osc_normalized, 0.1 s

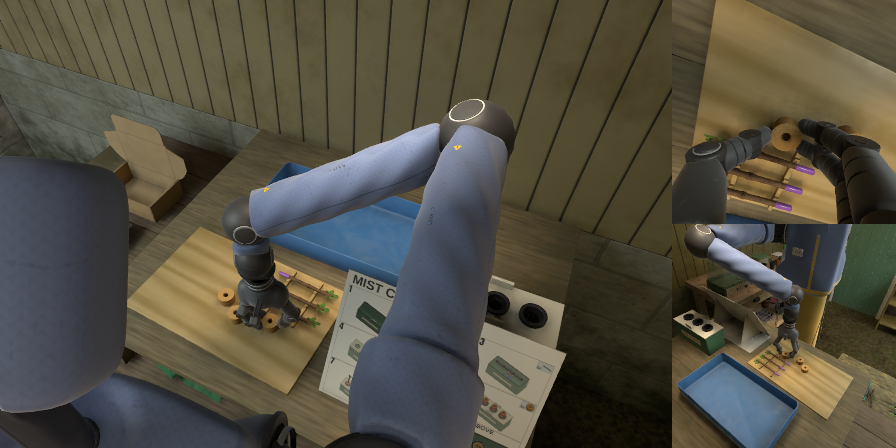R 562 46 38, 9 0 -100, 1 100 0, 31, tips 0 -27 176, 15 27 178, -15 27 177. Base. Camera -39 -230 1068, 67 13 -74, 18 -98 -1

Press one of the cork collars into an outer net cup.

[0.001, -0.003, 0.061, 0.000, 0.000, 0.000, 0.78, 0.000, 0.000, 0.000, 0.000, 0.000, 0.000, 0.000, 0.000, 0.000, 0.000, 0.000, 0.000]
